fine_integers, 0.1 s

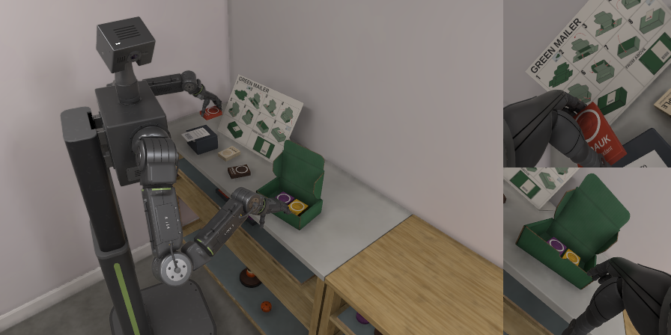R 419 -249 100, 17 4 -98, 95 25 17, 81, tips 13 -10 103, 18 89 104, 3 90 106, -10 90 102, -24 88 86. L 452 449 161, 1 2 -100, -97 -23 -1, 81, tips 12 11 103, 17 -87 105, 3 -85 106, -11 -85 102, -23 -83 88. Base. Camera -63 -1135 1053, 33 73 -59, 91 -41 0
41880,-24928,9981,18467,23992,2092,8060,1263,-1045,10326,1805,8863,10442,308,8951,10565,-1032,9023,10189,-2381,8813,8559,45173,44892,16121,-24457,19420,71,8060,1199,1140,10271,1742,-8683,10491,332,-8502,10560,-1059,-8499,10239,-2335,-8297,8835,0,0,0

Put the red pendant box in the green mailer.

41876,-24922,9998,18462,23989,2094,8060,1274,-1032,10329,1881,8916,10445,304,8947,10569,-1031,9014,10191,-2382,8827,8567,46380,39150,17931,-23079,21488,222,6984,1192,-355,10583,1686,-8277,10595,306,-8167,10600,-1048,-8225,10296,-2325,-8341,8883,-3,-15,0
